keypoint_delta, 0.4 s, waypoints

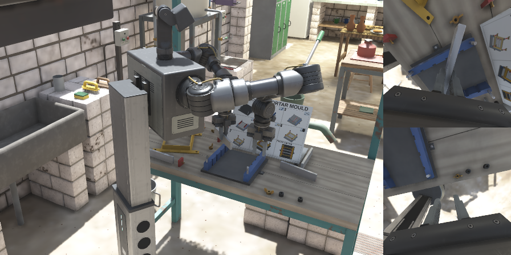R 304 862 1552, 0 100 0, 88 0 -47, 32. L 169 936 1836, -1 100 0, 93 1 36, 12. Base. Camera 1933, 0 43 90, 100 -1 0

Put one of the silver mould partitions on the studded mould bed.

R500500500499499500499499500 L572524507485500505519501497 B500500500
